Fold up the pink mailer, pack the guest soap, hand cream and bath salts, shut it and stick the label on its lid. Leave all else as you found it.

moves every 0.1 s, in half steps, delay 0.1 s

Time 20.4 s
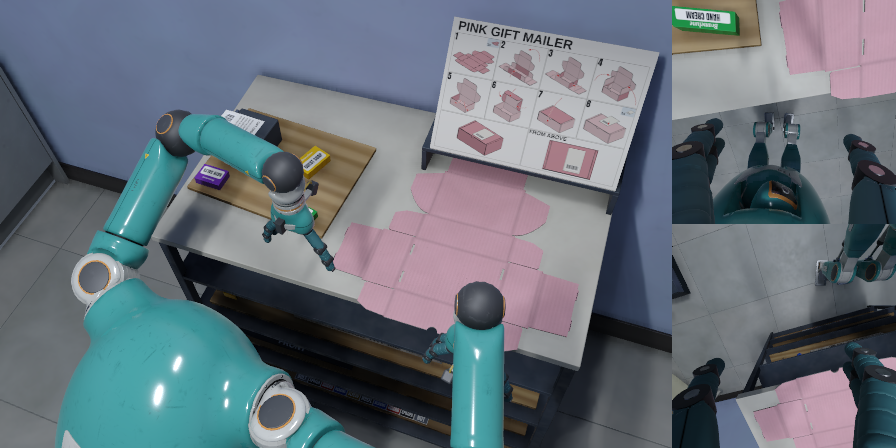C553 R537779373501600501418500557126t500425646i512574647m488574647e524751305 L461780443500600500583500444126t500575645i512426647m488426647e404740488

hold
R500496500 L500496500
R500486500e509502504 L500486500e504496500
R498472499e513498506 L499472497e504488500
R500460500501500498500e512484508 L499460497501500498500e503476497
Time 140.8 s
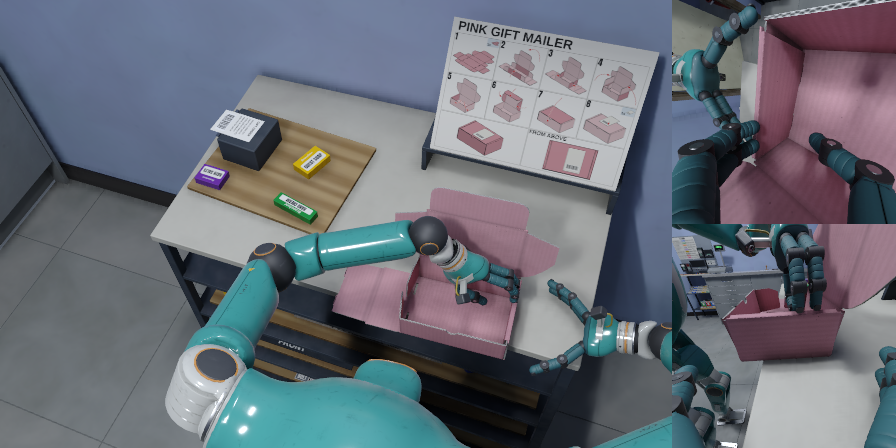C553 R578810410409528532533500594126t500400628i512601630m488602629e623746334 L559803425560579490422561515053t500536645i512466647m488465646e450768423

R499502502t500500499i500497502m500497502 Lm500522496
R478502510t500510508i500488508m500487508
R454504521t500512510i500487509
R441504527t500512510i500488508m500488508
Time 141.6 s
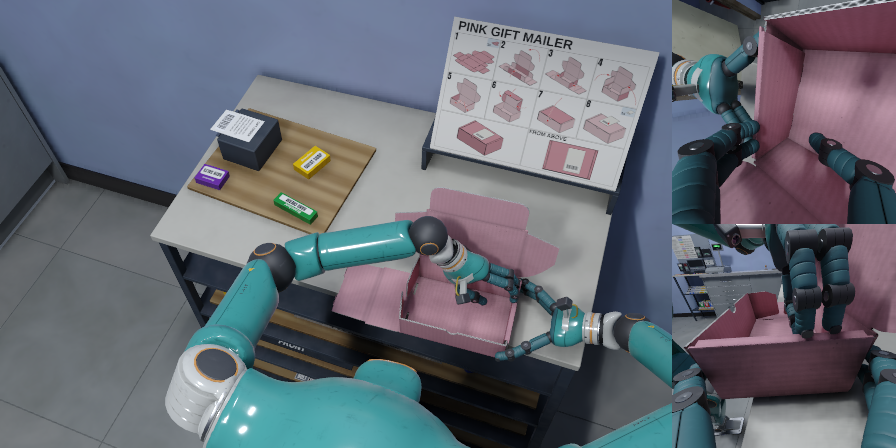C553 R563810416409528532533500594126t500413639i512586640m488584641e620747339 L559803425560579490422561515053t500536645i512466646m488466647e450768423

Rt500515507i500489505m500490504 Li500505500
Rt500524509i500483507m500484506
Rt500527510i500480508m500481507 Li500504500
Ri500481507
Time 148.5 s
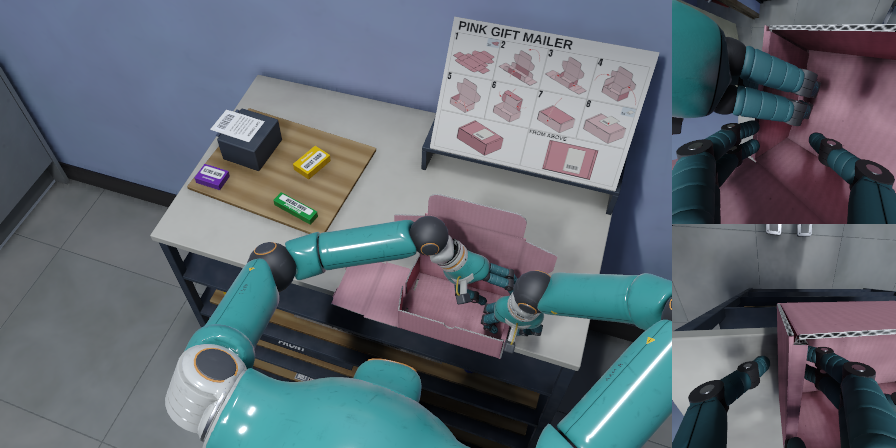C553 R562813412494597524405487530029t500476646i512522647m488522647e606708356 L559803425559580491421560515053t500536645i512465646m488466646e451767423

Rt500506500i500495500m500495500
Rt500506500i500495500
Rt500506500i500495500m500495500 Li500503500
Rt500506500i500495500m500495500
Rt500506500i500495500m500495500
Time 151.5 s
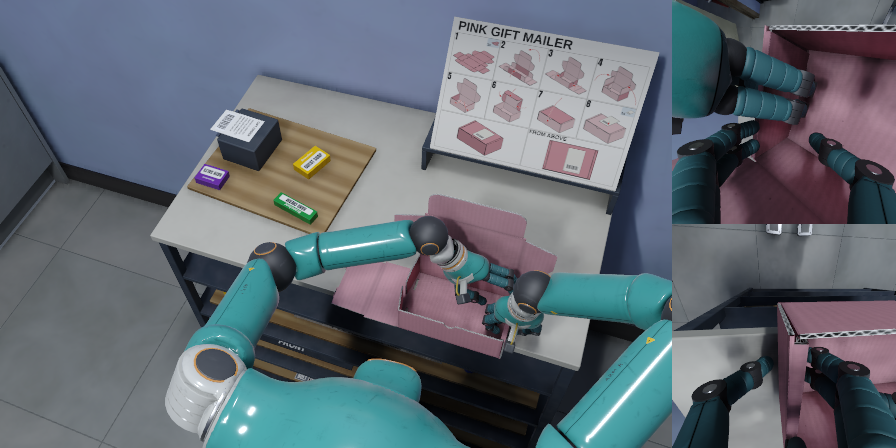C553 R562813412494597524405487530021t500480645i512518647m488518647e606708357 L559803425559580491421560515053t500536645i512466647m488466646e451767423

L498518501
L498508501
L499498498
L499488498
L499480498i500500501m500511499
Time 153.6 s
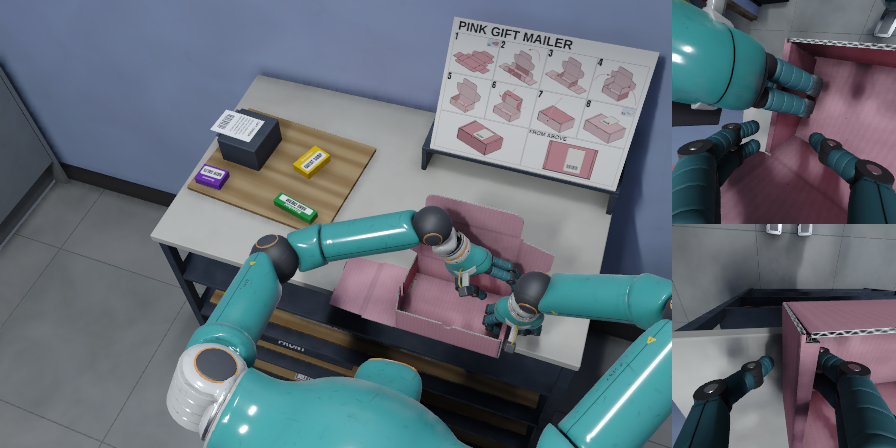C553 R563813412494597523405487530024t500479645i512520647m488520647e606708357 L555792425558581490420558513051t500535645i512467647m488467646e447761426

R491500505493502498500t500481500i500519500m500519500 L417446509485494490500t500495500i500505500m500505500
R493500504495502497500 L410462513482492486500t500496500i500505500m500505500
R497500503495502497500 L407474516479490485500t500499500i500501500m500501500
R497500503493502498500 L403484517477490484500t500493498i500505499m500504499
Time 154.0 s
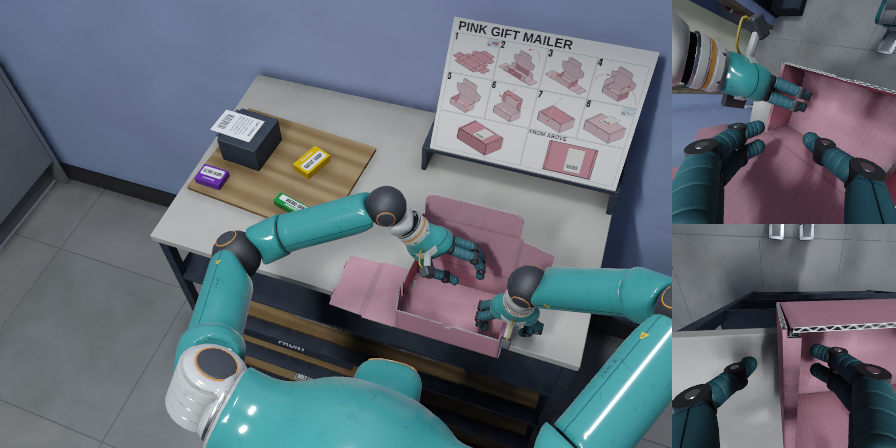C553 R561813413497598520406491532062t500459646i512539647m488539647e603708360 L537781427565574484425566501037t500528645i512473647m488473646e426763425

R493500504491502496500 L400490515474488480500t500499500i500503500m500502500e386524465
R493500504488502495500i500501500 L400506514471486479500t500495499i500504499m500504499
R495500504488502495500e479498521 L402518513469486480500t500501501i500501500m500500501
R495500505491502496500 L404524512469486478500
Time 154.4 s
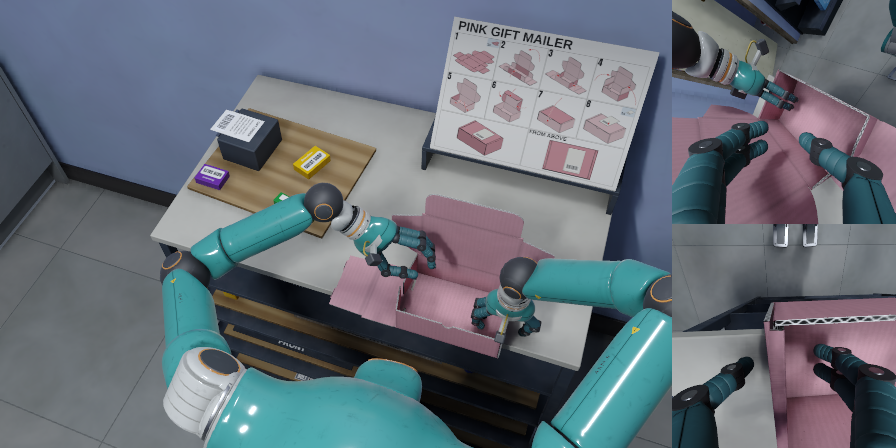C553 R560813413500599512406496533065t500458645i512540647m488540647e600708363 L515780430577560478437575480031t500524645i512476646m488476646e401770415

R497502503491502496500 L405532510468486476500i500499501m500499501
R495502505488504495500 L408546505469484478500
R494498508486504494500 L415556499469484478500t500501500
R493498506486504494500 L422564495469486478500
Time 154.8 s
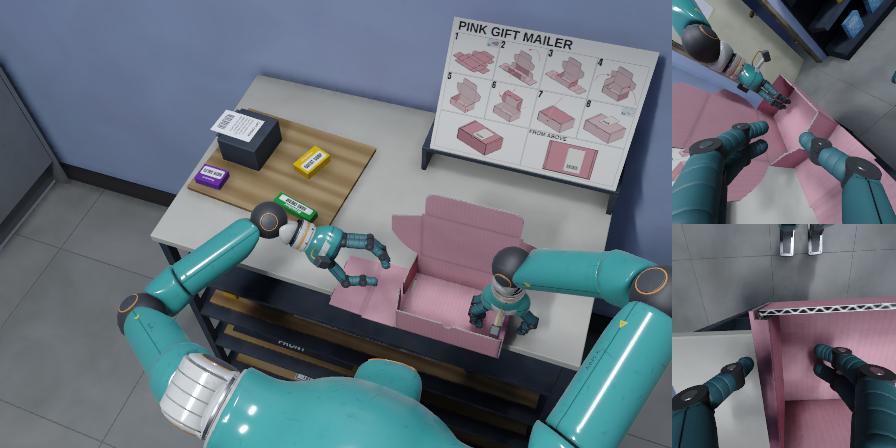C553 R559812414504600504407502536065t500458645i512541647m488540647e596709367 L494788431589540476454576455033t500525645i512475647m488475647e384780396

R493502504491502496500 L429568491471486479500
R497508503495500497500 L447562490479488483500
R499512502 L468550490484492488500
R499516502 L481538493490496493500
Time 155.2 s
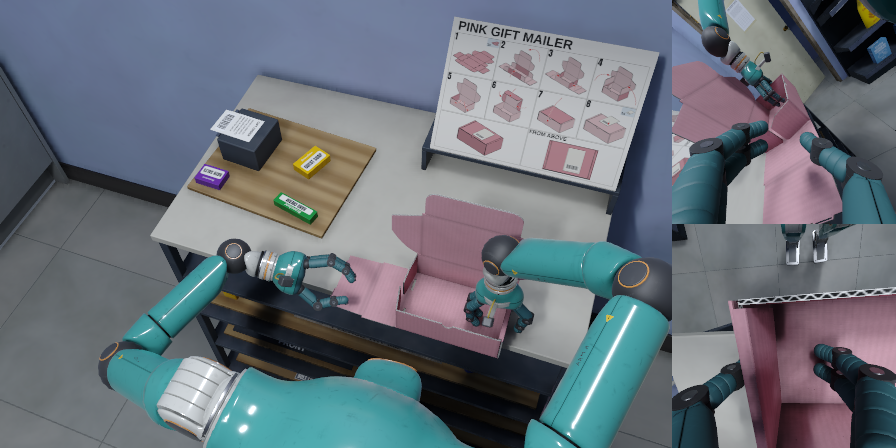C553 R558813415507600498407507536065t500458645i512541647m488540647e593711370 L481801429595522479470572437034t500526645i512475647m488475647e381789380

R498518501 L488530495493498496500
R500512500 L495518497495498497500
L499506498
Ri500503500m500502500
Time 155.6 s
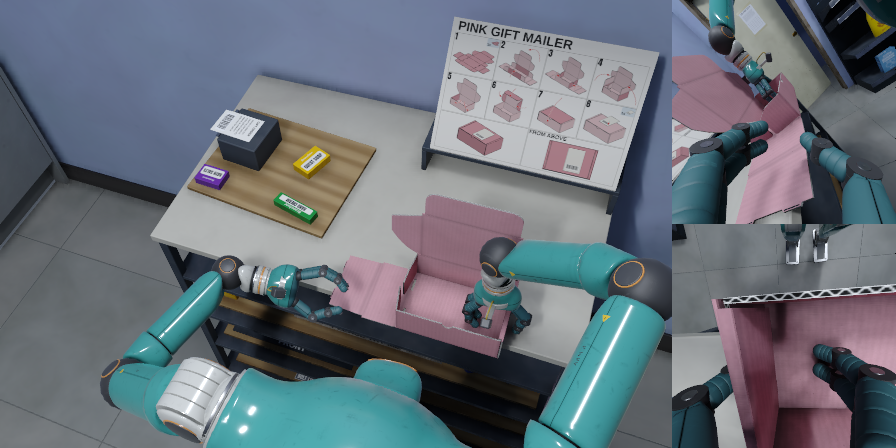C553 R557815416506600498407506536064t500458645i512539646m488539646e593712371 L479806428597517480474570433034t500526645i512475647m488475647e381792377

Ri500503501m500503501
R502510499
Ri500504501m500503501
Rm500504501 L501498504
L501496504
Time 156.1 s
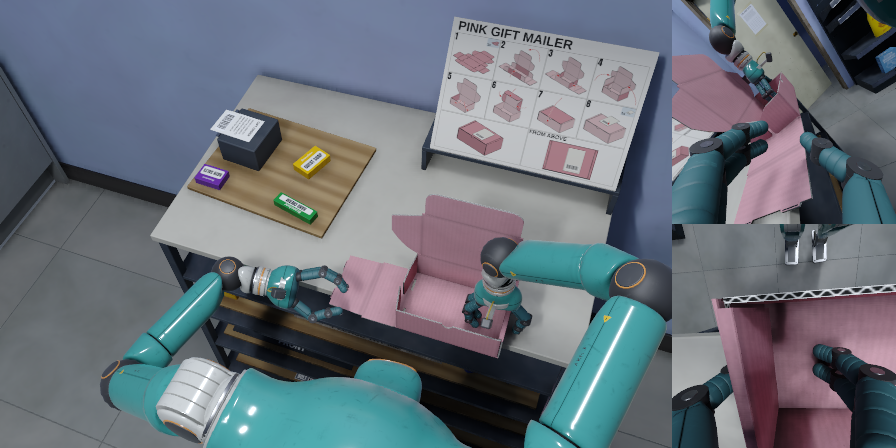C553 R557815416506600498407506536064t500458645i512539646m488539646e593712370 L479806428597517480474570433034t500526645i512475647m488475647e381792377

Ri500505501
Rm500505501
Ri500506501
Rm500505501
R500512500 L497512497512500497500
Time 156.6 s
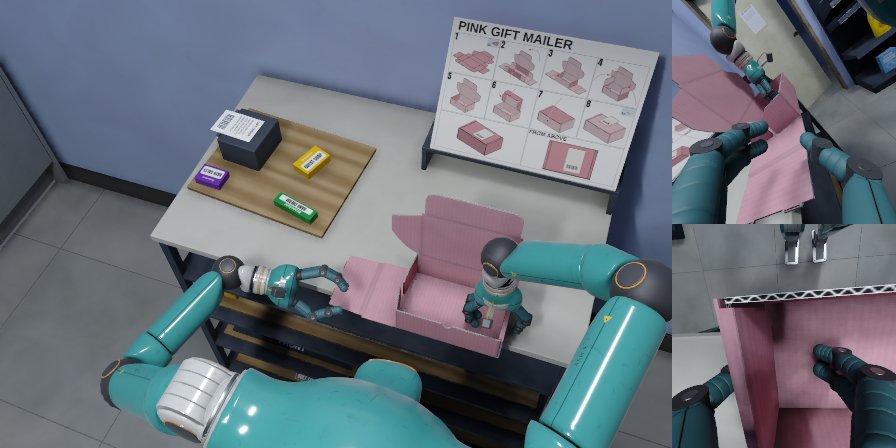C553 R557815416506600498407506536064t500458645i512540646m488540646e593712370 L479805428597517480474570433034t500526645i512475647m488475647e381792378

R500516500i500506501m500506501 L489532489532500489500
R500518500 L482546482547500483500e512532453
Ri500507501 L481550483551500482500e516534452
L481550483551502483500
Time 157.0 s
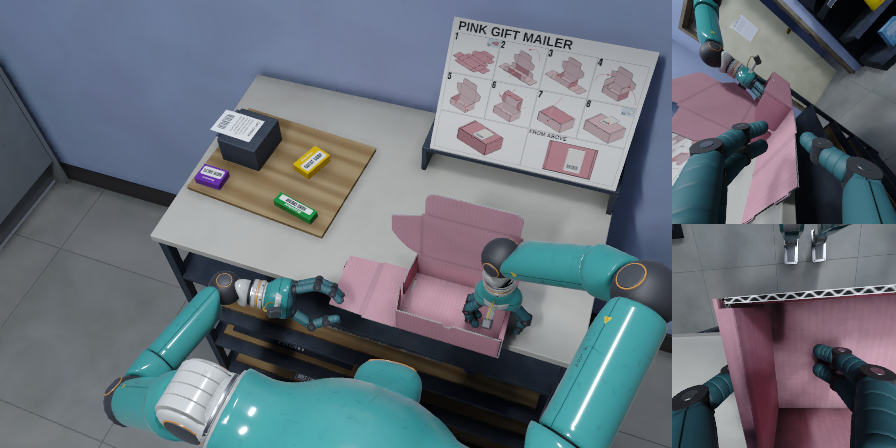C553 R557815416505600499407505536064t500458645i512539646m488539646e593712370 L475814425598512485482589458034t500526645i512475647m488475647e384798368

Ri500508501m500507501 L481550483551500483500
Ri500508502 L486552485549500482500
Ri500509502m500508501 L490562486545500483500
L502568501534498486500
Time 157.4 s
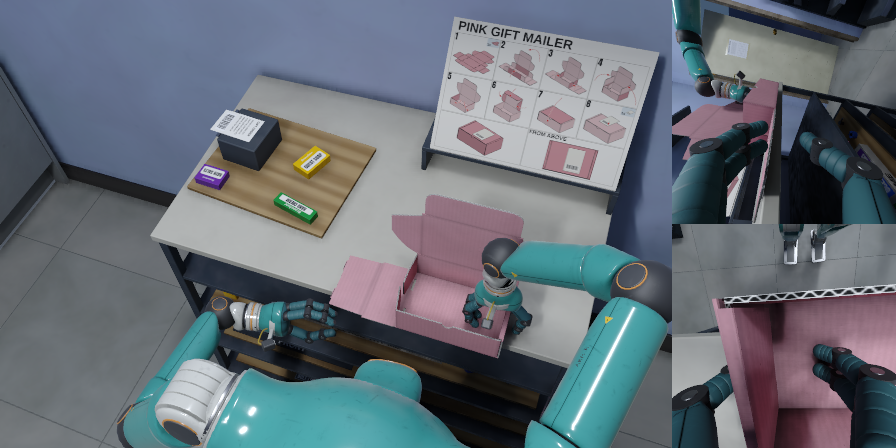C553 R557815416505600499407505536064t500458645i512539646m488539646e593712370 L472826421599504487495600493034t500526645i512475647m488475647e391805360

Rm500509501 L522568525516498489500
Ri500510501 L531540543
L527496553
Rm500509501 L516458543
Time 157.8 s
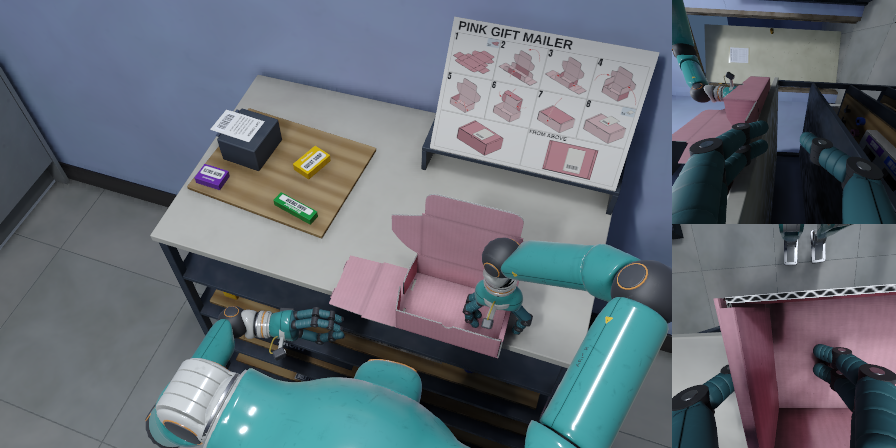C553 R557815416505600498407505536064t500458645i512540646m488540646e594712370 L477834429599500488500600500034t500526645i512475647m488475647e401809368

R500518500 L505436524e478486510
Ri500510501 L505426509500500500500e470484504
Rm500509501 L510424507500504500500
L521424509500510500500
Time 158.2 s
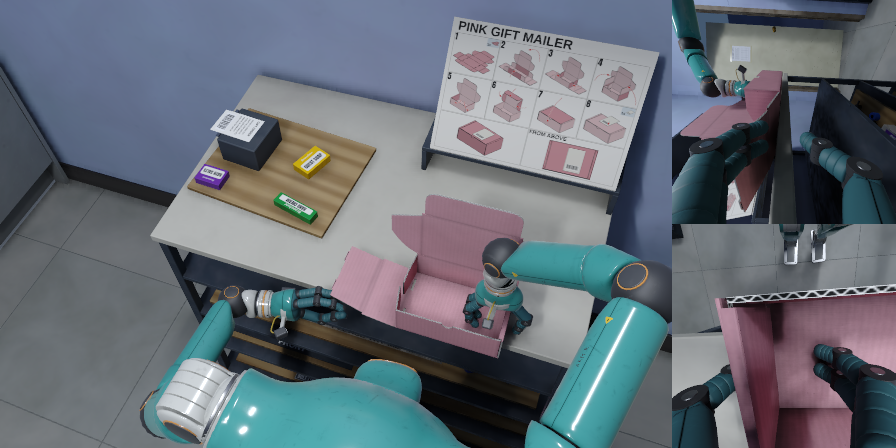C553 R557815416505600499407505536065t500458645i512540646m488540646e594712370 L478819432599501487499600500033t500526645i512475647m488476647e396806370

Ri500511502 L532426510500520500500
Rm500509501 L542434509501530502500m500499500
L550444507502540506500i500498500
Rm500509501 L559456510502534506500
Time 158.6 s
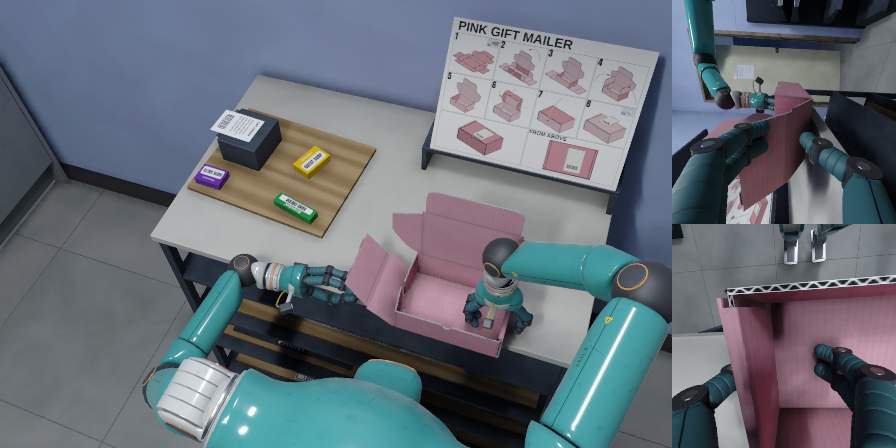C553 R558815416505600499407505536065t500458645i512540647m488541647e594712370 L487804432594503466497600501033t500526645i512476647m488476647e400801385

Ri500511501 L571464522502518506500
L576472520503502512500
L579476509508492521500e514480534
L572482496514490534500
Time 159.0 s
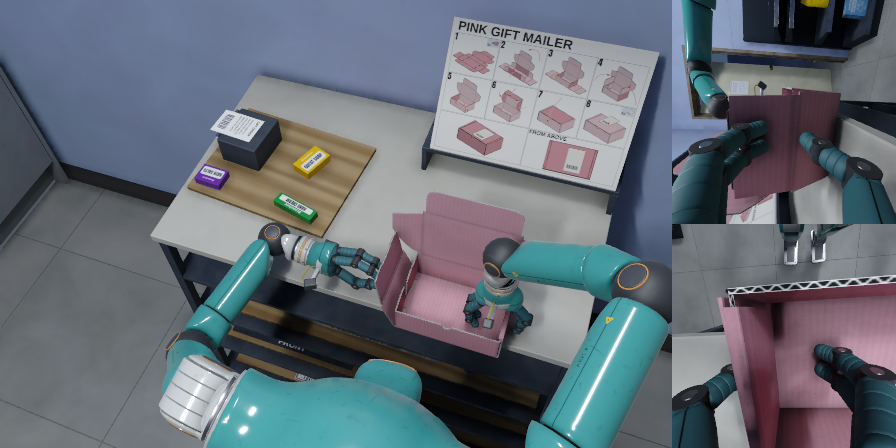C553 R558815416505600499407505536066t500458645i512541647m488542647e594712370 L503797435591513461488599505033t500526645i512475647m488476646e408797397

Ri500511501 L554492491518494543500
L537500490520498548500
Rm500508501 L525502493520500550500m500499500
Ri500512501 L519502495520500550500
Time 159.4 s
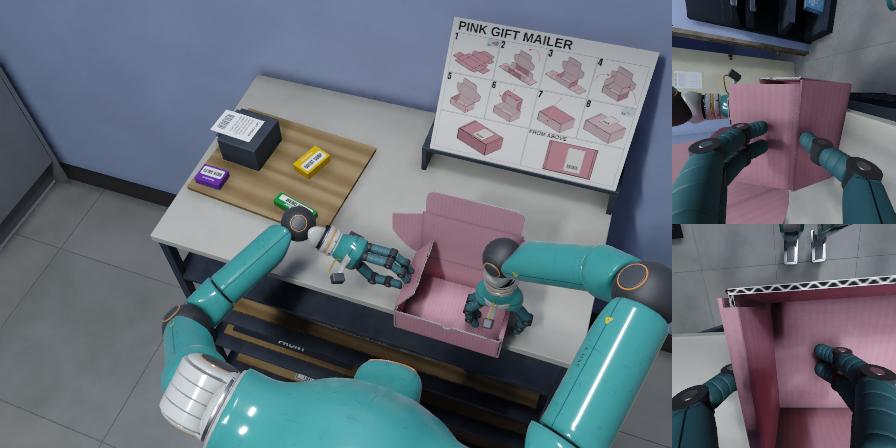C553 R558815416505600499407505536066t500458645i512541647m488542647e594712370 L512797433581549468455587518034t500526645i512475647m488475646e407786408

L515504496518500551500i500501500
L512504497515500539500
L506502500507500519500
Rm500507500
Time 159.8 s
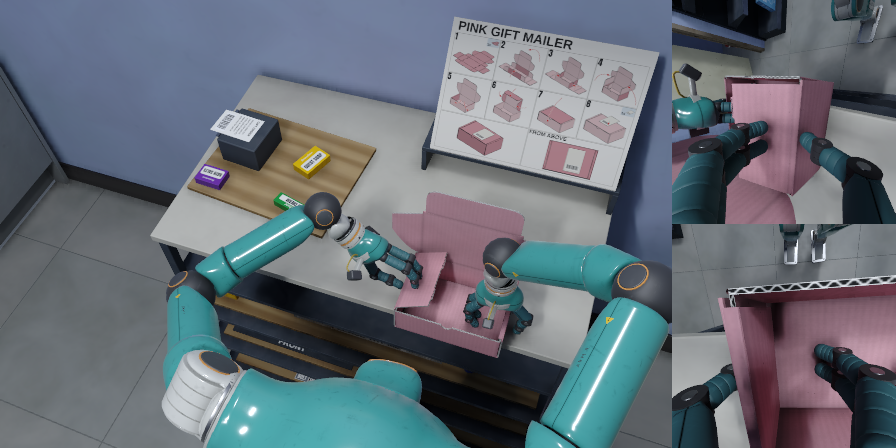C553 R558815416505600499407505536066t500458645i512541647m488542647e594712370 L514798432565572475433570526034t500526645i512475646m488475646e411776416

hold
Ri500512500
L502504501503500510500
L509504502509500524500
Rm500505501 L511506501514502534500m500501500
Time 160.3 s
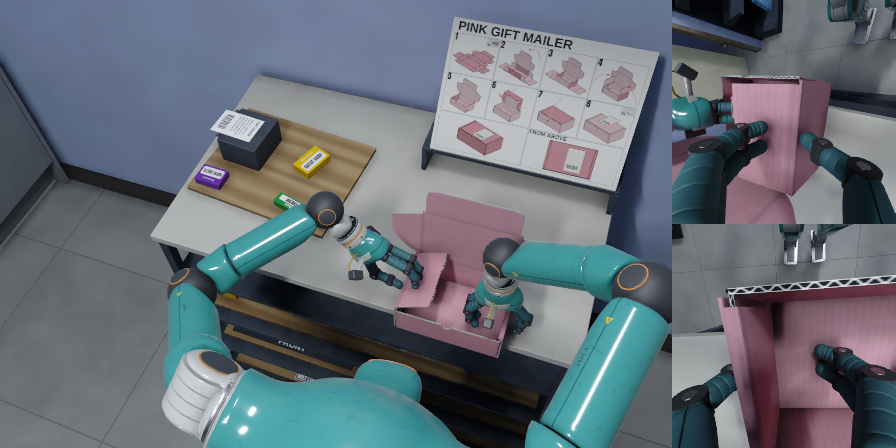C553 R558815416505600499407505536066t500458645i512541646m488543646e594712370 L514798432561576476429565527035t500526645i512474647m488474646e414773419

L513508501515502537500i500502500
Ri500512501 L513508501515500539500
Rm500504501 L510508499515500537500
L508512500515500537500
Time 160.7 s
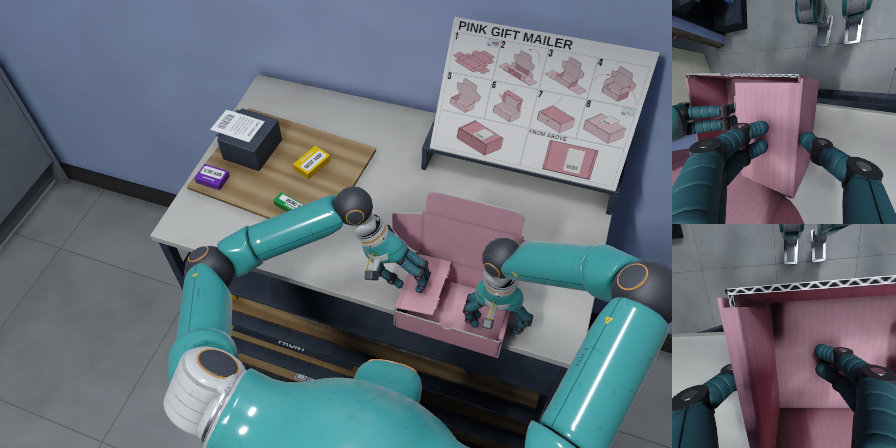C553 R558815416505600499407505536066t500458645i512541646m488543646e593712370 L516799432537592486415539534033t500526645i512476646m488475646e426764425

L508516500515500539500
L508522500514500536500
Rm500503501 L504532501513500532500
L502540501509500526500i500499501
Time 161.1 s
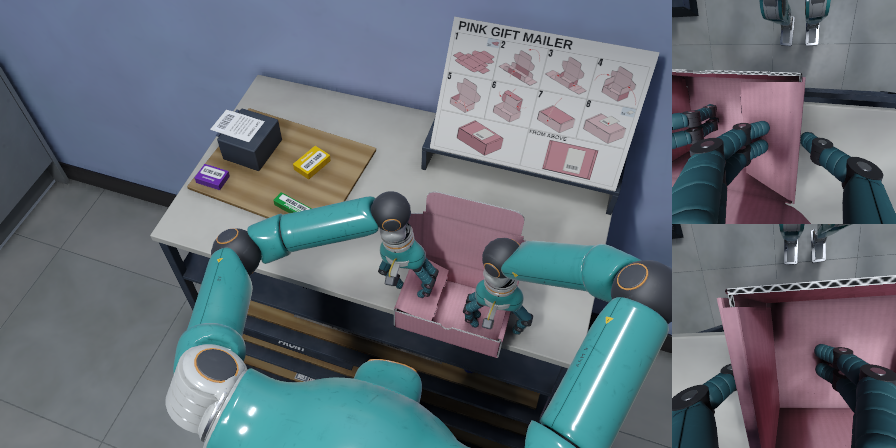C553 R558815416505600499407505536066t500458645i512541646m488543646e593712370 L517803432511599496408511537033t500526645i512476646m488475646e439759427

L500546500506500515500
Rm500502501 L498544501502500508500
L497538503
L499524502500500500500
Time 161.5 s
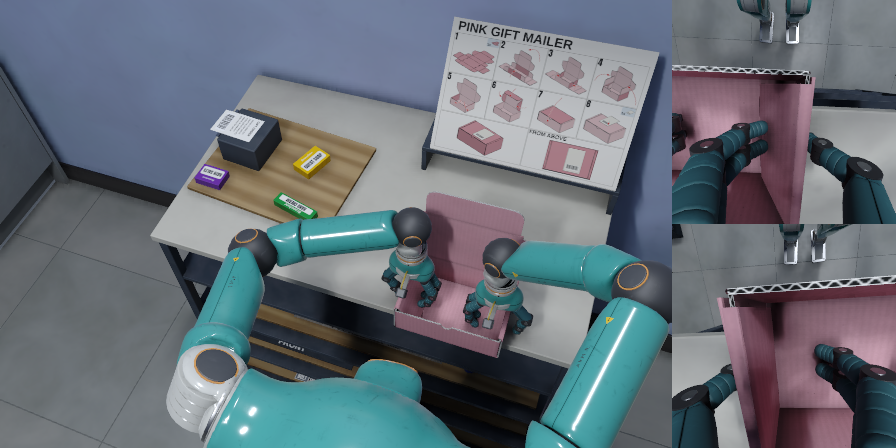C553 R558815416505600499407505536066t500458645i512541646m488542646e594712370 L516812432500600500407500537034t500526645i512475647m488475646e443762427

L501512502
Ri500513501m500502501 Li500501499
Rm500501502
hold
L499504502t500495500
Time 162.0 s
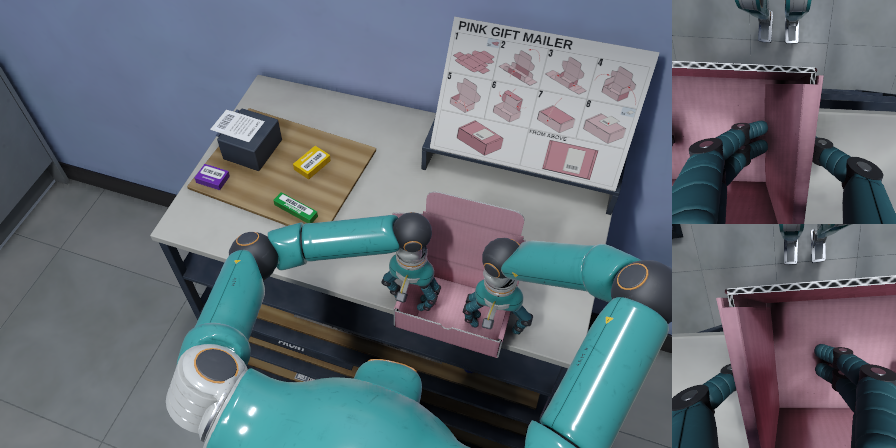C553 R557815416505600499407505536066t500458645i512542647m488542647e593712370 L516814432500600500407500537034t500526645i512475647m488475646e443762426

Rm500501501 L495504504i500501500
Ri500511501 L493504506t500495500i500500501
L493504506t500495500
L493504506t500495500
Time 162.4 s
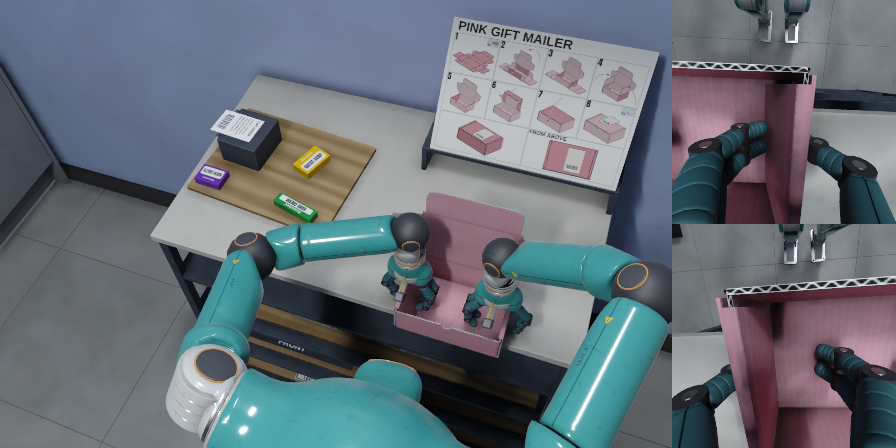C553 R557815416505600499407505536066t500458645i512542647m488541647e594712370 L515814433500600500407500537029t500520645i512474647m488474647e441762426

Ri500510501 L493504504t500495500i500501499
L493504504t500495500
Rm500501500 L491504507t500493497i500510497m500508498
Lt500485493i500519495m500517495
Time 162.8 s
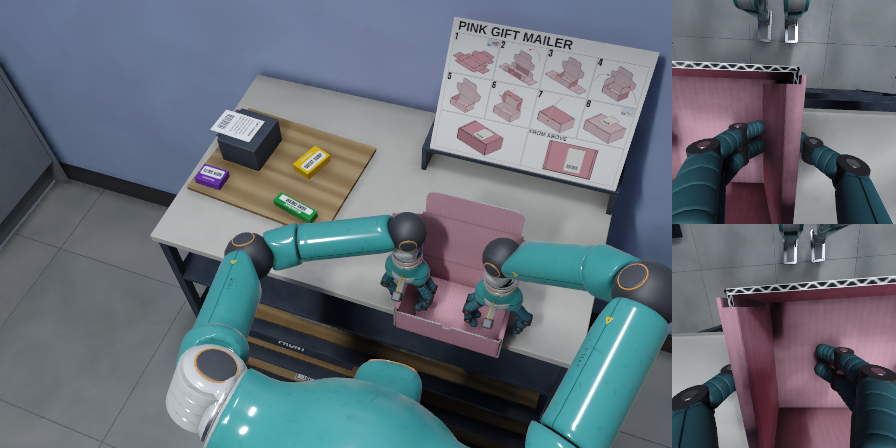C553 R557815416504600499407505536066t500458645i512542647m488541647e594712370 L514814433501600500407500537026t500515645i512472647m488472647e440763426

Ri500509500 Lt500480489i500525492m500523492
L495504504i500523493m500521493
Ri500507501 Lt500481490
Rm500500501 Lt500482491i500516495m500515496
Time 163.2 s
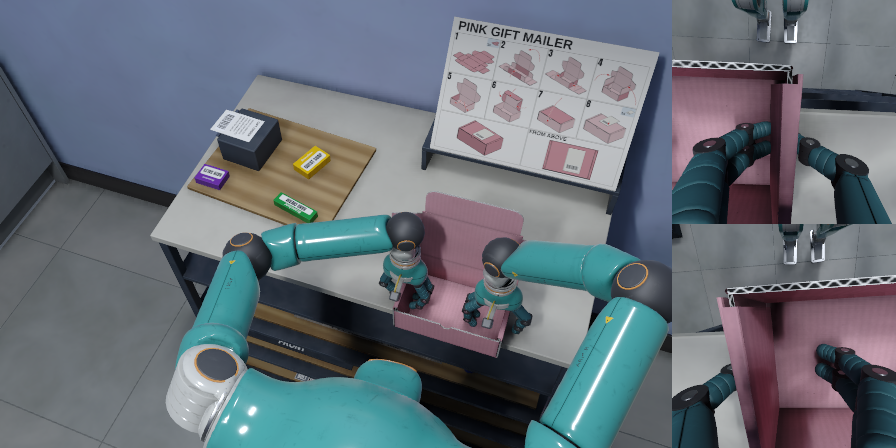C553 R557815416504600499407505536067t500458645i512543646m488542646e594712370 L513815434500600500407500537005t500509642i512486644m488486643e439763426

Rm500500501 Lt500484492i500510497
Ri500507501 Lt500484492
Lt500483492i500510497
Li500511496m500509497
R503512497t500505500i500497501m500495500 Lt500491496i500506498m500505499
R505504496i500495500 Lt500500499i500500499m500501500
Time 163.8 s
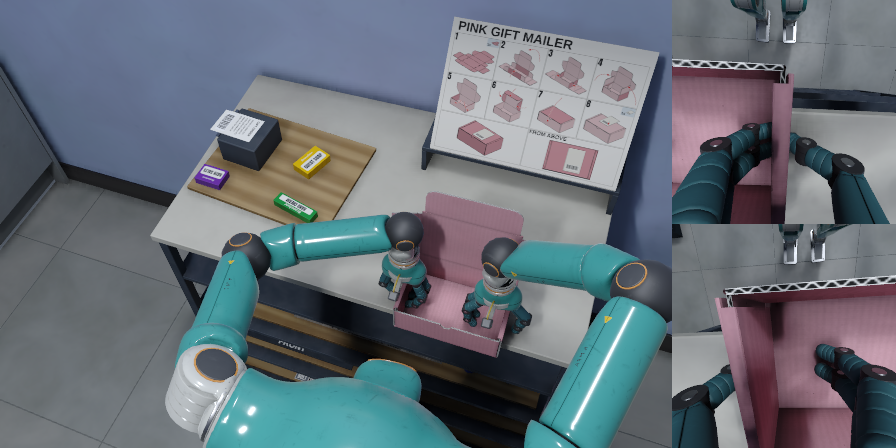C553 R557815416505600499407505536066t500458645i512542646m488541647e593712370 L513815434500600500407500537004t500508643i512487645m488487644e439763426

R507494496t500505500 Lt500502500i500499500m500499500
R507486496t500504500m500495500 Lt500503500i500498500m500498500
R503484497500500500500t500503500i500495500m500496500 Li500498500
Ri500495500
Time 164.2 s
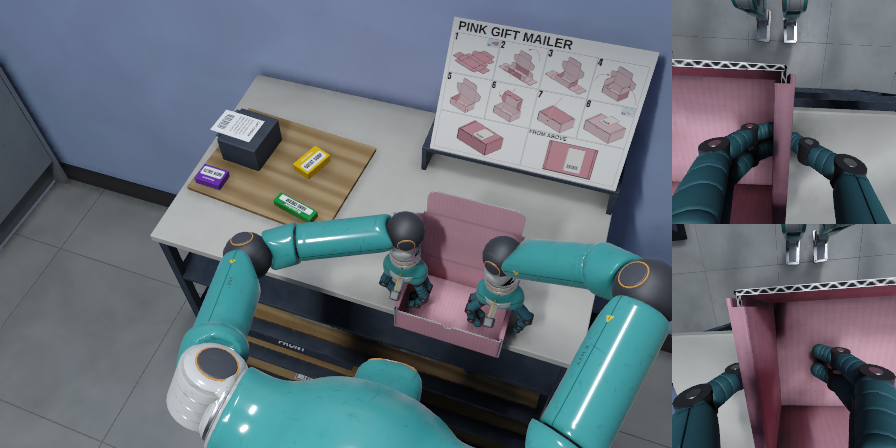C553 R558812415506600498407506536055t500464646i512538647m488536647e594710369 L513814434500600500407500537009t500511643i512484645m488485644e440763426

R504494499t500504500i500497500m500497500 Lt500500499
R512482497501500504500t500501500i500498500m500499500 Lt500502500i500501500
R515472496502500508500 Lt500504500i500500501
R517472495503500510500 Lt500504501
